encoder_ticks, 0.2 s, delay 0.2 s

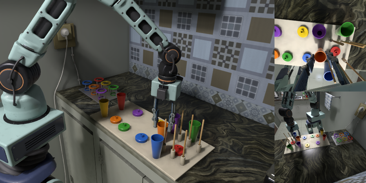R joints 59 33 3 102 -2 46 -55, 303 -410 98, 0 1 -100, 1 -100 -1, 45. Torso joints 390. Base. Camera -378 -642 560, 81 41 -42, 46 -89 2
2720,2418,2087,3212,2020,2567,1425,45,390,0,0,2048

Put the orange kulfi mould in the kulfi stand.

2720,2418,2087,3212,2020,2567,1425,40,390,0,0,2048
